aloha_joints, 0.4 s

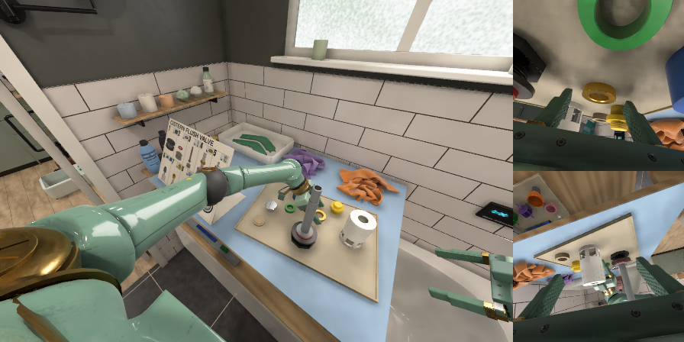R joints 74 69 -86 100 140 -54 -52, 472 -247 1016, 19 73 -66, -97 26 1, 110. L joints 69 15 -80 46 127 -64 -51, 596 36 911, 7 -65 -75, 99 12 0, 78. Torso joints 395. Base. Camera 122 42 1444, 68 38 -63, 49 -87 0
[1.212, 0.262, -1.396, 0.810, 2.211, -1.115, -0.898, 0.71, 1.288, 1.199, -1.507, 1.742, 2.441, -0.938, -0.912, 1.00, 0.395, 0.000, 0.000, 0.000]

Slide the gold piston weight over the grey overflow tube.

[1.200, 0.239, -1.389, 0.773, 2.206, -1.109, -0.921, 0.71, 1.288, 1.199, -1.507, 1.742, 2.442, -0.938, -0.912, 1.00, 0.396, 0.000, 0.000, 0.000]
